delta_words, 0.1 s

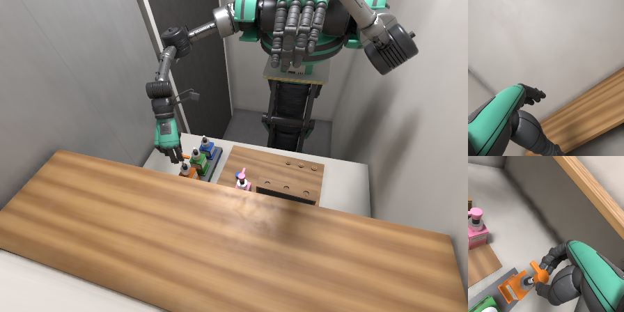R -234 611 496, 0 100 1, 9 1 -100, 19, tips 15 28 124, 24 63 125, 6 62 125, -10 43 56, -22 42 51. L 71 230 394, -14 87 -48, 24 50 83, 96, tips 15 12 123, 21 -106 124, 4 -106 125, -13 -107 122, -28 -104 102. Base. Camera 855, -6 78 62, 100 8 0

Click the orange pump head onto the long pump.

R down 10 tipaway 0 close 15t500508498i499496499m500497499r499499500l500500500 L right 0t500500500
